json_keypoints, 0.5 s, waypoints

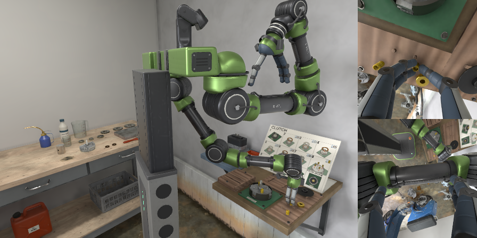R 261 -220 1487, 0 0 -100, 100 0 0, 126, tips 0 -75 146, 12 74 147, -12 74 147. L 528 -148 872, -2 -1 -100, 89 46 -2, 3, tips 0 11 146, 12 -9 146, -12 -10 147. Base. Camera -311 -839 1576, 34 90 -27, 93 -36 -4
{"right": {"points": [261.4, -220.4, 1606.8, 188.1, -220.4, 1487.0, 334.2, -220.4, 1486.7], "thumb": [0.0, -74.9, 145.6], "index": [11.5, 73.6, 146.7], "middle": [-11.5, 73.6, 146.7]}, "left": {"points": [530.2, -146.7, 991.5, 538.1, -142.4, 871.3, 517.6, -153.1, 871.8], "thumb": [0.0, 10.7, 145.7], "index": [11.5, -9.3, 146.4], "middle": [-11.5, -9.9, 147.2]}, "base": [0.0, 0.0, 0.000]}

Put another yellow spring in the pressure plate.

{"right": {"points": [261.5, -220.1, 1606.8, 188.3, -220.3, 1486.9, 334.4, -220.3, 1486.7]}, "left": {"points": [528.2, -144.4, 1047.1, 535.0, -140.6, 926.9, 516.8, -150.1, 927.3], "thumb": [0.0, 7.4, 144.6], "index": [11.5, -6.9, 145.6], "middle": [-11.5, -6.3, 146.1]}, "base": [0.2, -0.1, 0.000]}
